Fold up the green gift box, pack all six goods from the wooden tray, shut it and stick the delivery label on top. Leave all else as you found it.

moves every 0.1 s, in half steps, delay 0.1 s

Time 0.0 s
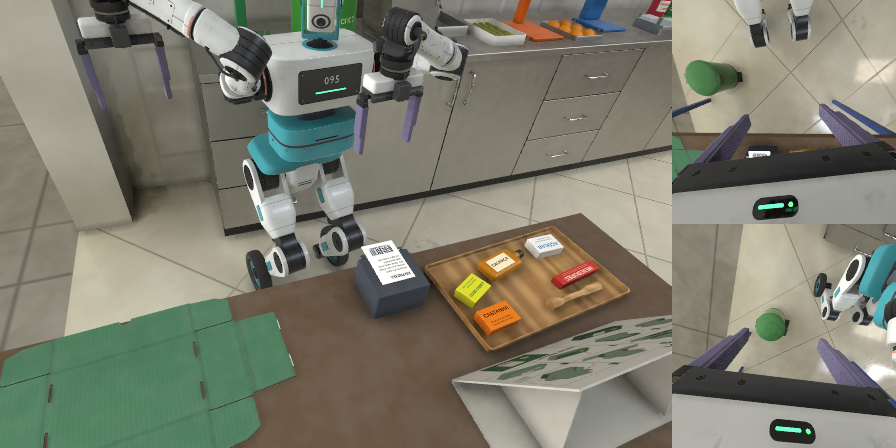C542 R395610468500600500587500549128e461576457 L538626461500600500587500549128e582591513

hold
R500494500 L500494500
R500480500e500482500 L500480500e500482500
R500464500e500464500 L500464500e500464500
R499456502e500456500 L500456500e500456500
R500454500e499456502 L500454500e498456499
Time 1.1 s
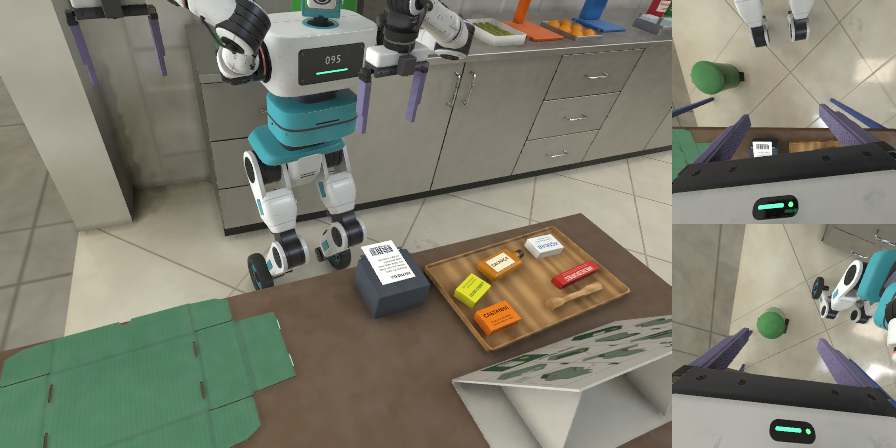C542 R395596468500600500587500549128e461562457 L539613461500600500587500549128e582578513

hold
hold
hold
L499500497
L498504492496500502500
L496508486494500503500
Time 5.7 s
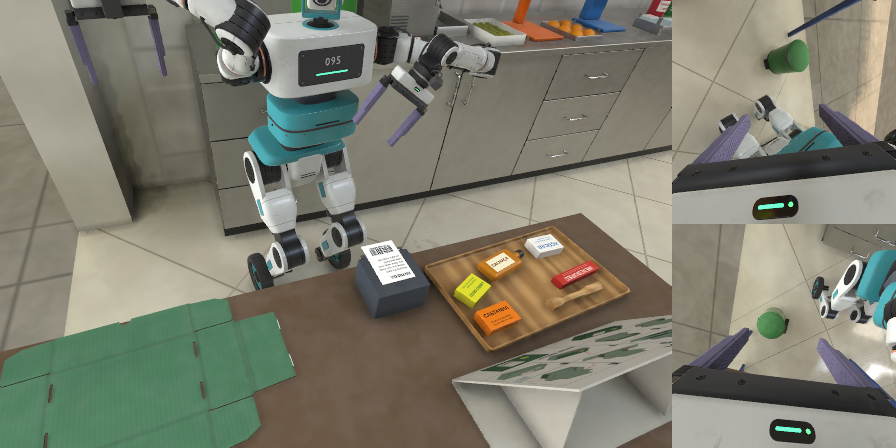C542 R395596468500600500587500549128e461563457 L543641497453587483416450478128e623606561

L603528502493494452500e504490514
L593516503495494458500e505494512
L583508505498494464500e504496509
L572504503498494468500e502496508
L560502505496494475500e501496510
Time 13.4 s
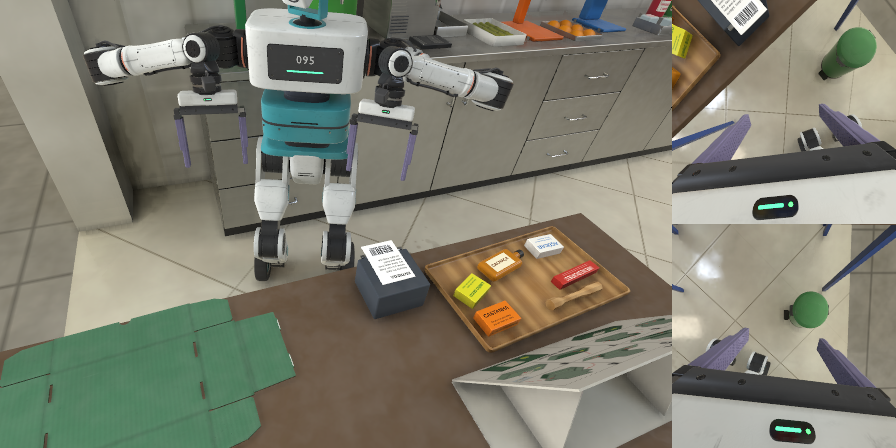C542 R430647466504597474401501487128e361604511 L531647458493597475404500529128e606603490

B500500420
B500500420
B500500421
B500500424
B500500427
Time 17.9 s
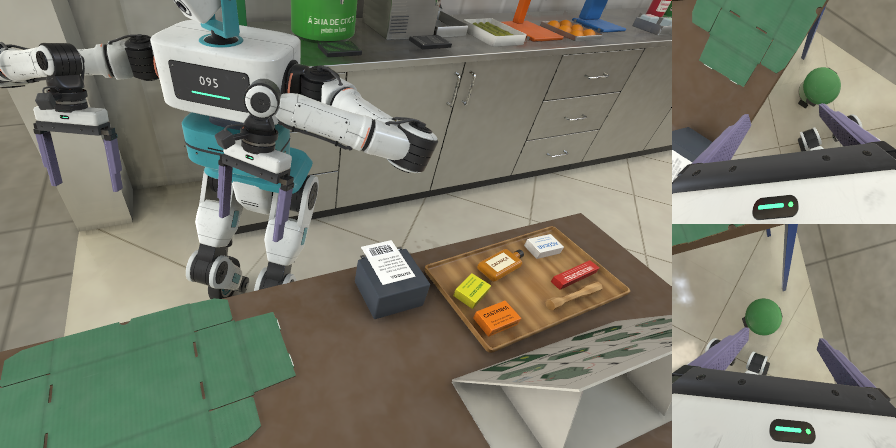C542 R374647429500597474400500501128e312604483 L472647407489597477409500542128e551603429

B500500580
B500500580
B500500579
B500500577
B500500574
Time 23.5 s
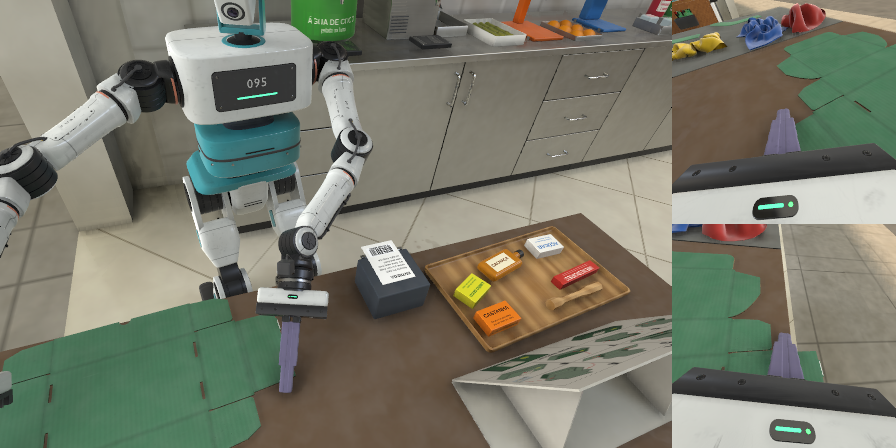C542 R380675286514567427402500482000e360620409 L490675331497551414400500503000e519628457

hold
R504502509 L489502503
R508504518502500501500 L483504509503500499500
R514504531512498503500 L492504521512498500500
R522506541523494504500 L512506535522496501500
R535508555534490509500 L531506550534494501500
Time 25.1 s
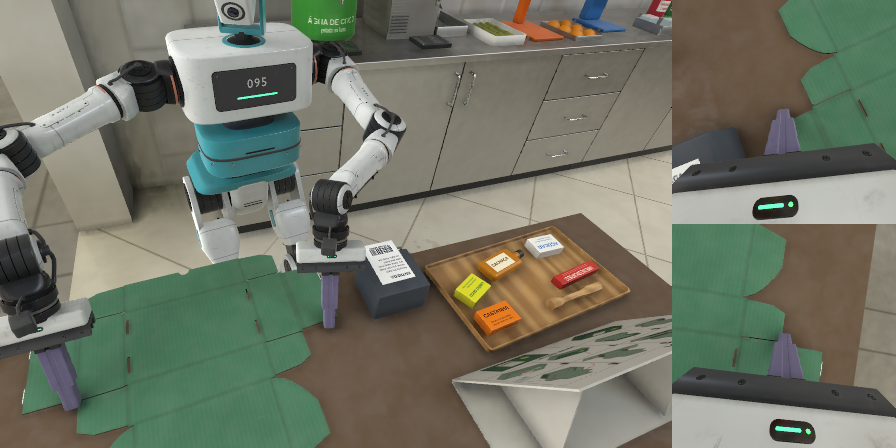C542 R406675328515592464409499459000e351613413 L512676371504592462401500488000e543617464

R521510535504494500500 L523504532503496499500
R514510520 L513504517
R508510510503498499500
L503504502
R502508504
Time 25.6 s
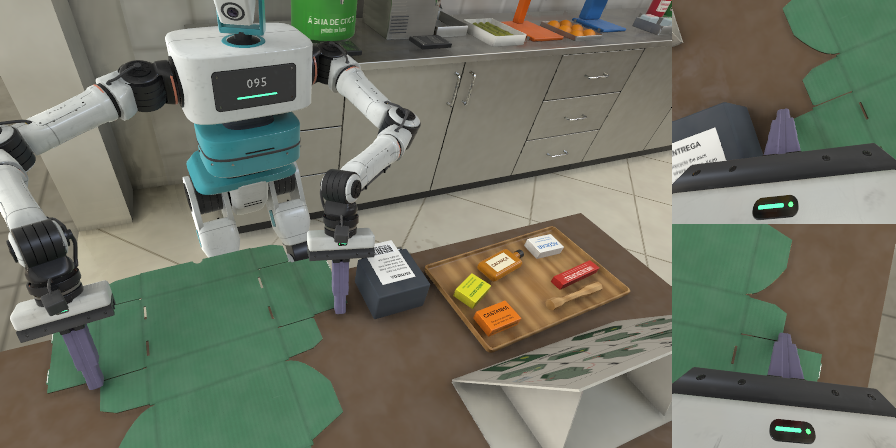C542 R409675333516592465410499456000e350613414 L515676376505592462401500486000e548617467

hold
hold
hold
R505466507
R513428517501494498514 L504502498500502500500
R535432544498464496500 L512486488497512498500
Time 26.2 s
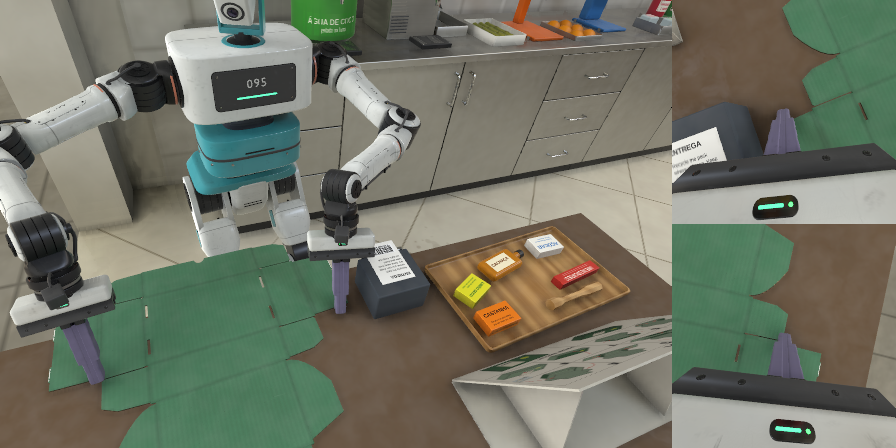C542 R411666336519592466413500451000e349611414 L516676376504593462401500488000e548617467

R556466574499432495529 L518470478490522497500
R565494587500412493500 L505472471484538495500
R568506590499404490540 L493488473478554494500
R568512590497404489532 L487498474476560493500
R567512592497404489525 L486498476476560493500
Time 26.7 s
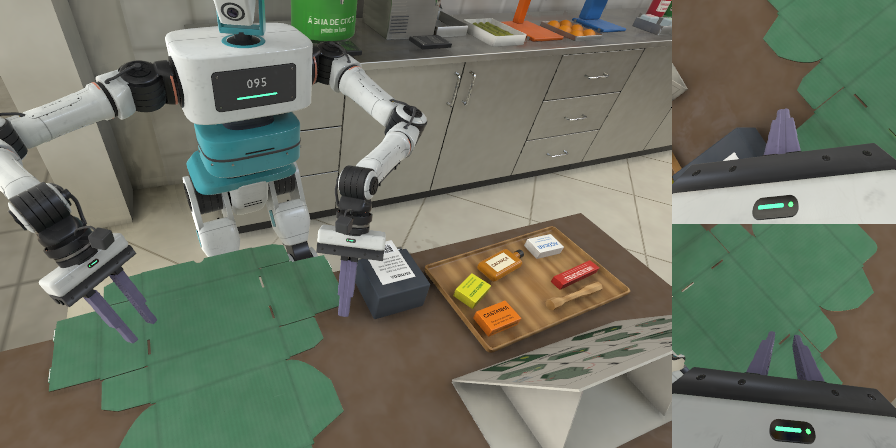C542 R429665360544589492479502402054e345611417 L515671368489585448406507532000e553618471

R563514595499402490500 L485494475476560493500
R555520588499408490500e536518475 L487498479476556493500
R537538559500438493503e526516483 L490508482480548495500
R519552527498470496500 L492518486486536496500
R506540510490490494500 L495512493492520498500
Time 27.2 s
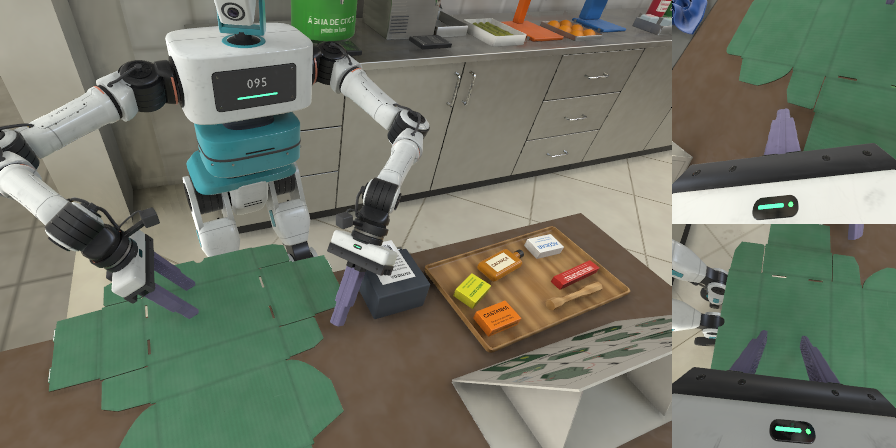C542 R440673376546587518537499407062e351616413 L513673364469576443427519566000e555623474

R501518503478498490500
R498506503472500488500 L499500502
R497506501476500490500 L497502498
R499506502482500494500 L485502494
R497506501494500499500 L472500488
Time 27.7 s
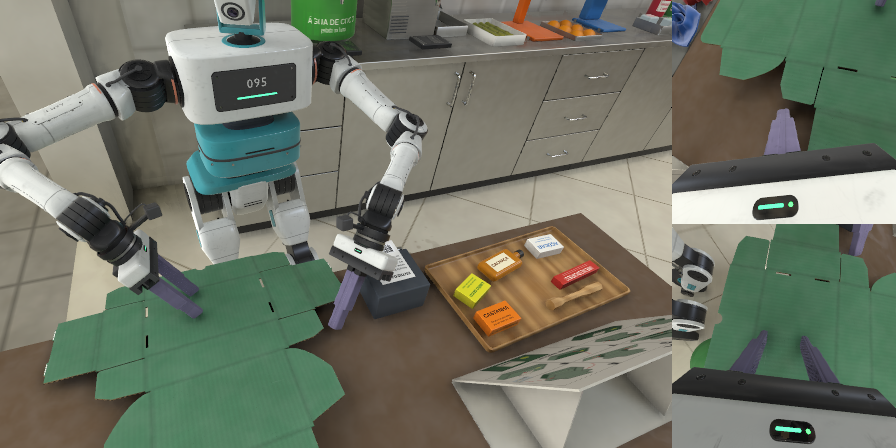C542 R440675377554584499536475410062e342614420 L510673363468576443429520567000e554624473

R498508499517500507500 L477500489
R499510497535500516500 L490502494502500501500
R502512497537500517500 L491502495517500507500
R502516497529502514500 L485496494534500513500
R501516498520502509500 L478488494533500515500
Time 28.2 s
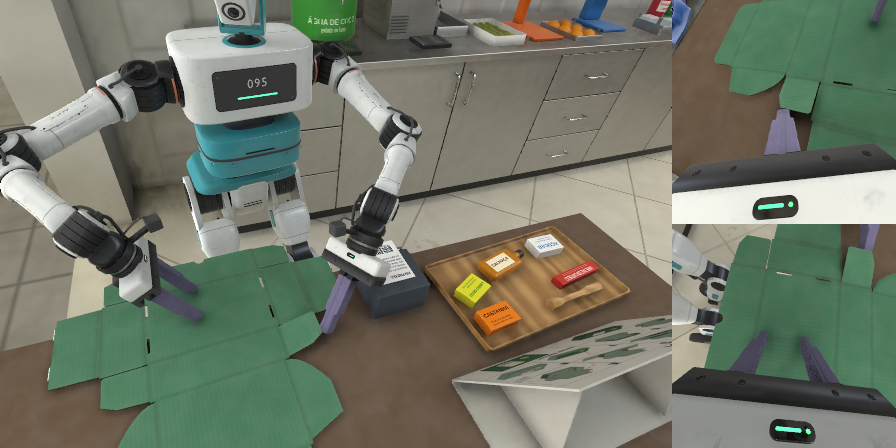C542 R440675376546586521538502407061e353617412 L507673361464581453428508569000e546621466

R499518502510500506500 L475482495518500508500
L470474492
R499520502 L456464488
L445462484
R499520502505500503500 L437470484
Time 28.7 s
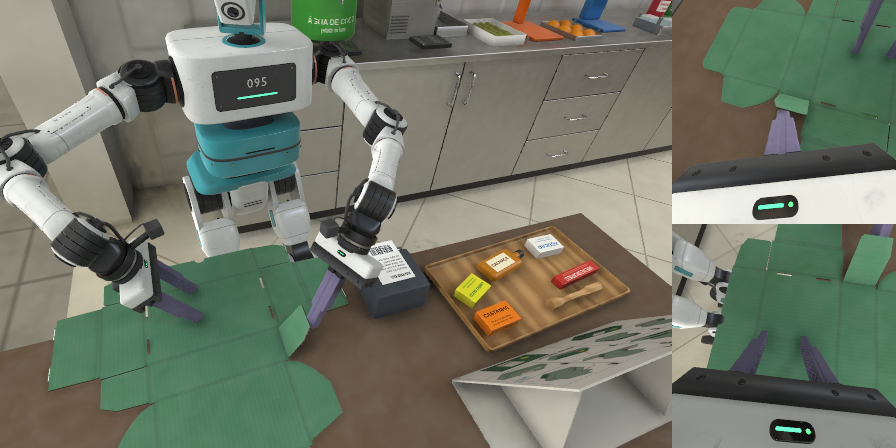C542 R440675376545586523538505408061e355617411 L497665359461583460428500569000e536614460

L433484488
L427502490
L428518488
L436536486
L451546488
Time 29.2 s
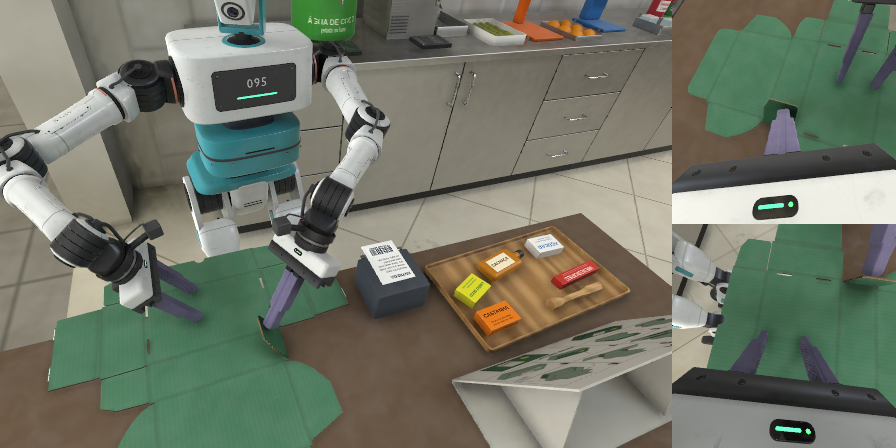C542 R440675376545586524538505408061e355617411 L476667356461583460428500569000e524614455

L466550494
L485524498
L506472497
L527426497
L545406503
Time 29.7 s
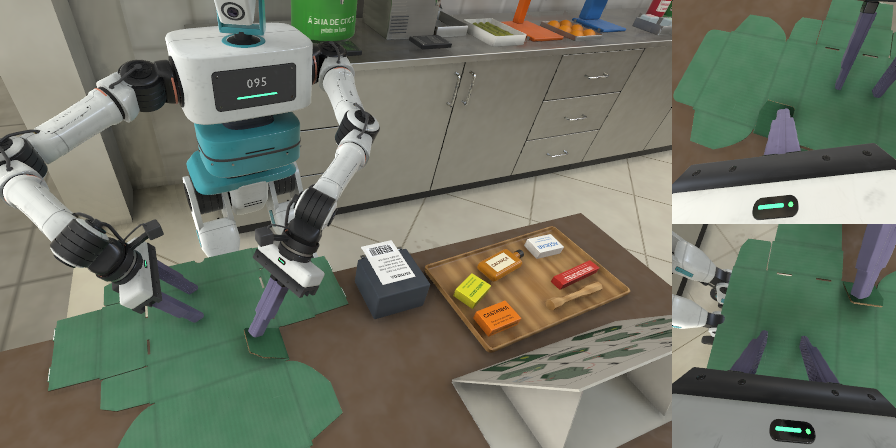C542 R440675376545586524538505408061e355617411 L476664356461583460428500569000e523612455

L545420506
L524460502
hold
hold
hold
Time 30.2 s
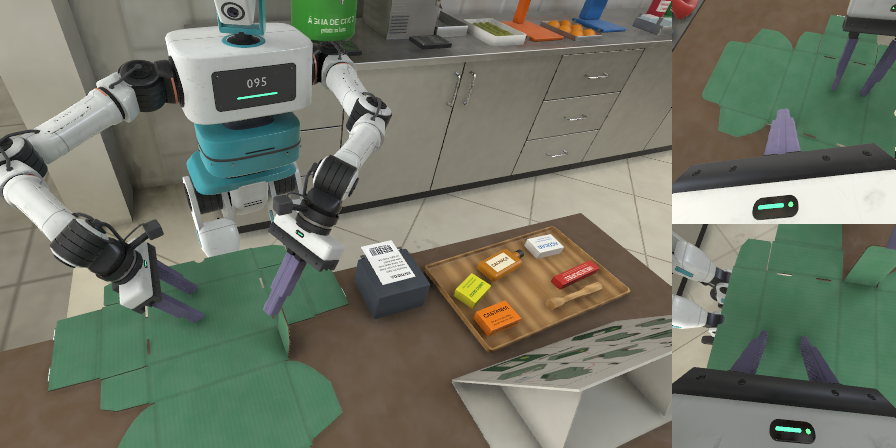C542 R440675376545586524538505408061e355617411 L482653357461583460428500569000e527607456

L501502498
hold
hold
R499508502 L485508526503494499500
R499498502 L467512557504486498500
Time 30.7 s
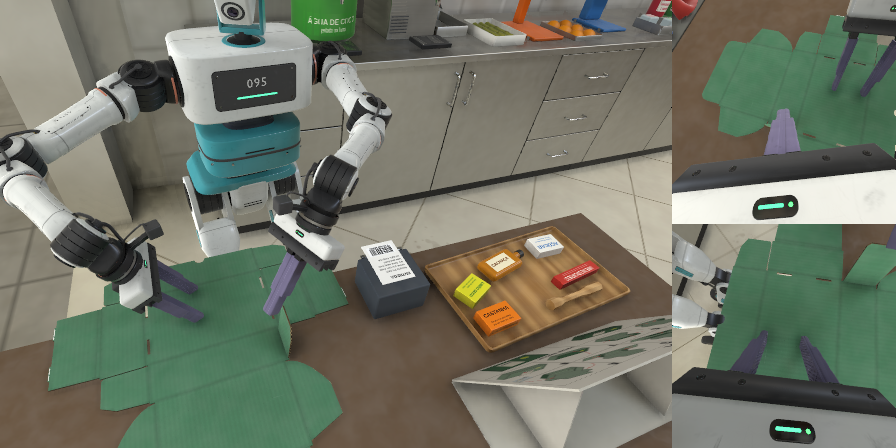C542 R440674376545586524538506408062e355617411 L480653359462583460427500568000e530608457

R499488502502502504460 L458514575506480497500
R500486500502502501460 L449514591509478496500
R502492492500500500460 L441516605509476496500e525500512
R512500475495500497500 L438518610509474496500
R518502462489502496500 L440520611510472494500
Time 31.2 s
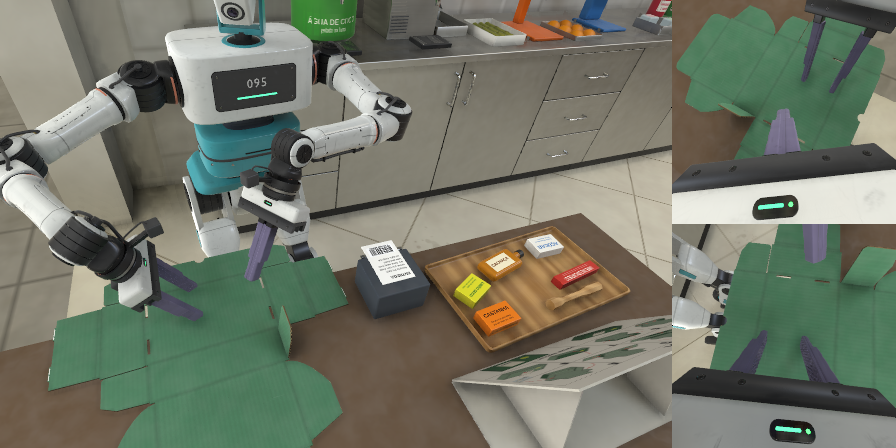C542 R442673373545586522537504407033e357617410 L465658388477588458412499548000e540608461

R515502467490502497460 L441520609510472494500
R509502477494502499478 L438526605510476494500
R504504489 L435542599509480496500
R499506497498500499500 L438562586508484498500
R500512500 L443584566505490499500
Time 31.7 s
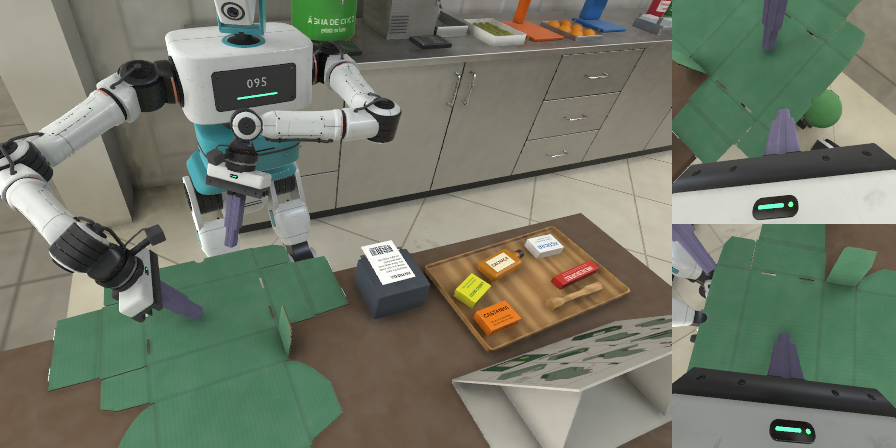C542 R443674368547587518537500407000e359618409 L448670415488591460404500529000e531610457

R500518500 L453596544
R500522500 L472590523
R500520500 L492568502
R500522500 L507536481
L514508469
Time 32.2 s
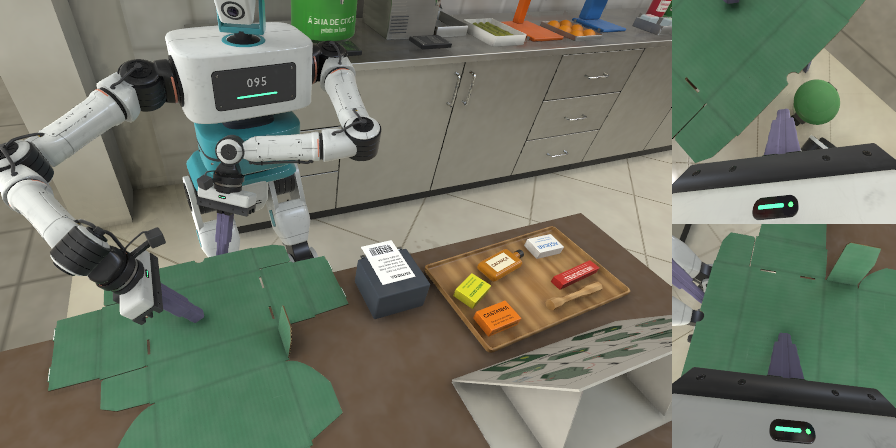C542 R443675368547586518537499407000e358618409 L444688417489591461404500528000e525620457

L509484477
L505468487
L505450487
L507438481
R499522502 L512428468
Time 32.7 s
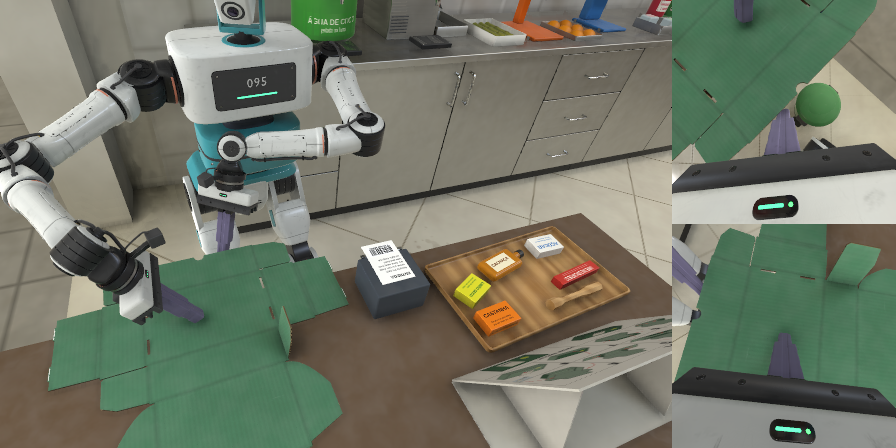C542 R443675368547586518537499407000e358618409 L446676413489592462404500529000e526615456

L517428455
L522442443
L523458437
L524474435
L524486435
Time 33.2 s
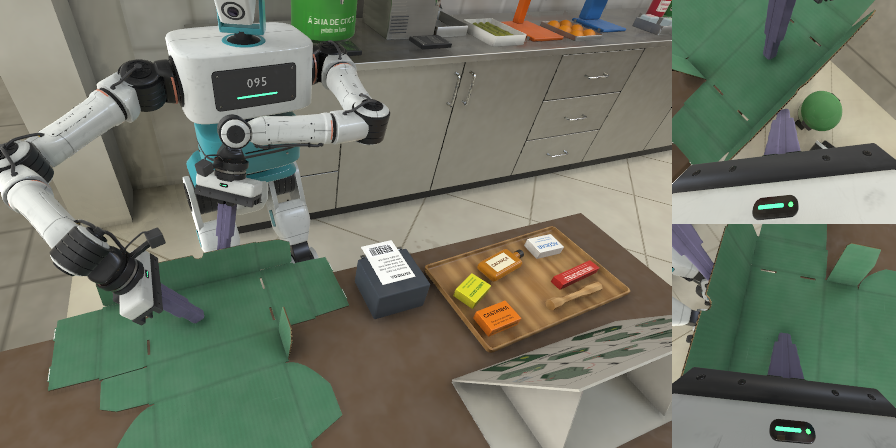C542 R444675368548586518536499407000e358618409 L451664400489592462404500529000e527608456

L523500437
L521512445
L516520456
L513514478
L516494516
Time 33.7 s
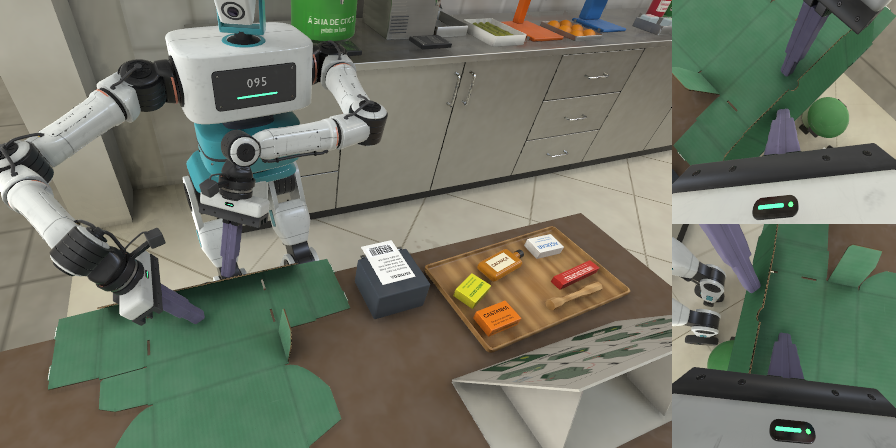C542 R444675368548586517536498407000e358618409 L455666389488592462404499529000e526609455

L523480553
L530488580
L539504592504498498500
L551524595514492496500
L558532587521488496500
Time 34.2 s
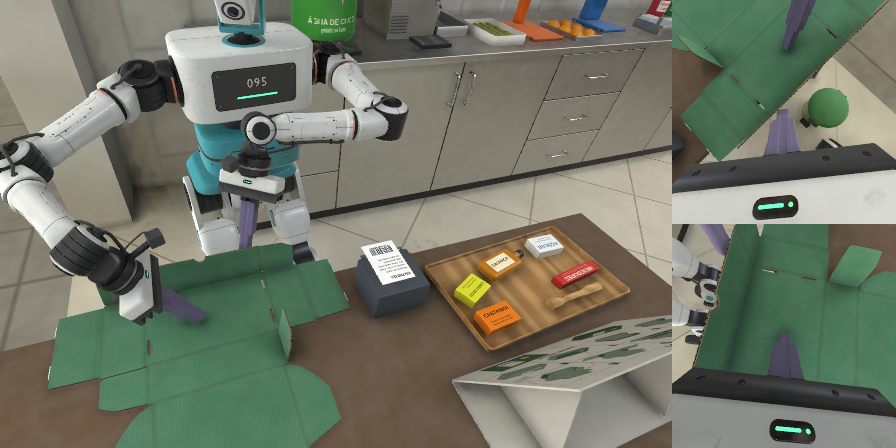C542 R444675368548586517536498407000e358618409 L466666412491593465403500525000e541608461

L558526567518490497500
L553516545511496497500
L533510524506498497500
L513504510
hold
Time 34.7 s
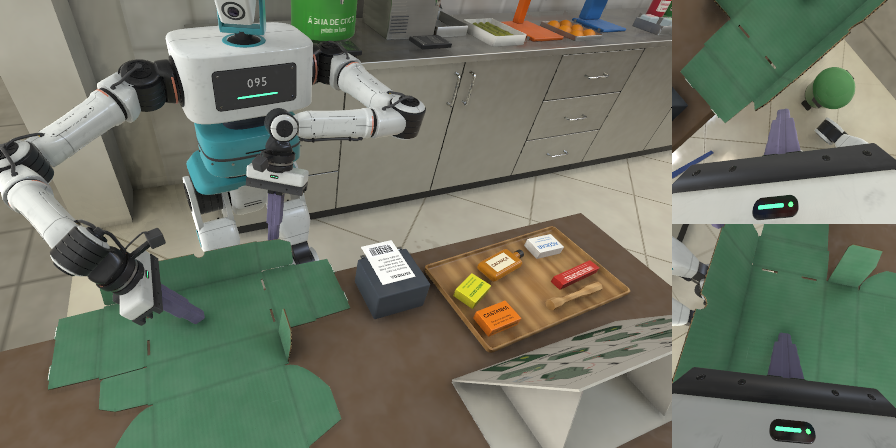C542 R444675368548586517536498407000e358618409 L476669420494595471402500522000e550610467

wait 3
L499502497
L499504497
hold
hold
L518498464500504500500
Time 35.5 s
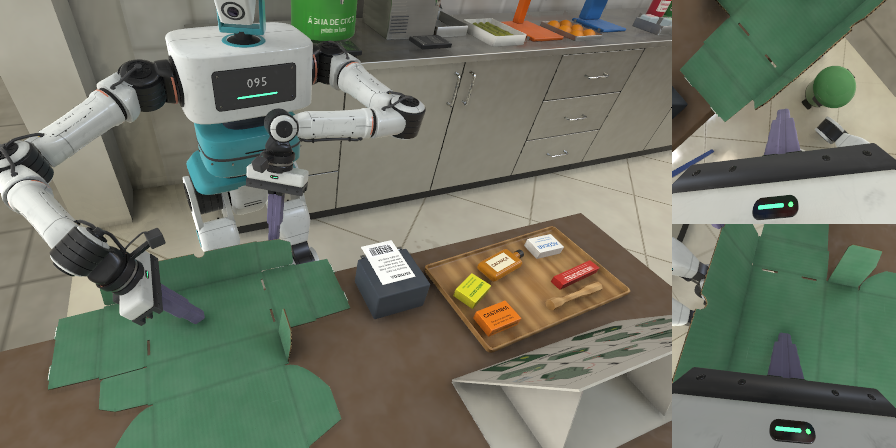C542 R444675368548586517536498407000e358618409 L475669420494596471402500522000e549610467

L538494432500506500500
L533486427
L520478433
L505478436
L494484439
